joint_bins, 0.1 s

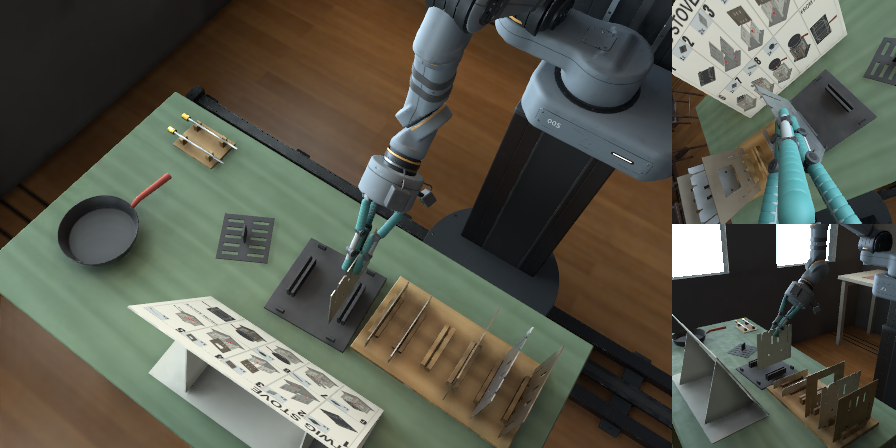R joints 89 -79 51 130 2 -52 13, 539 -197 952, 69 3 -72, 5 -100 1, 7. Torso joints 866. Base. Camera 970 25 1960, -42 -25 -87, -57 82 3

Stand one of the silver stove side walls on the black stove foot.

128 144 131 118 105 135 130 0 128 128 128 128
